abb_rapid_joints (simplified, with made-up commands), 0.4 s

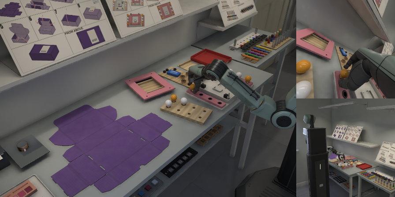R joints 64 16 110 -42 -90 42, 203 -569 852, -14 -24 -96, -48 -83 28, 25, tips 19 25 149, 20 87 150, 8 52 88, -13 48 79. Torso joints 534. Base. Camera 1216 152 1623, -57 -59 -57, -71 71 -2
MoveAbsJ [63.9,16.1,109.9,-41.6,-89.7,42.2], v10, fine, tool0;
g_MoveTo 24.9;
Set_thumb [19.2,25.4,148.9];
Set_index [19.7,86.8,149.8];
Set_middle [7.9,52.0,88.2];
Set_ring [-13.4,48.1,78.8];
Set_torso [534.4];
Set_base [0.0,0.0,0.0];

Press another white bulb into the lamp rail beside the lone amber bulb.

MoveAbsJ [62.8,17.8,111.5,-42.4,-92.7,40.7], v60, fine, tool0;
g_MoveTo 24.7;
Set_thumb [19.1,25.6,148.9];
Set_index [19.5,86.4,149.7];
Set_middle [7.7,52.4,89.7];
Set_ring [-13.4,48.0,79.7];
Set_base [-0.1,0.0,0.0];
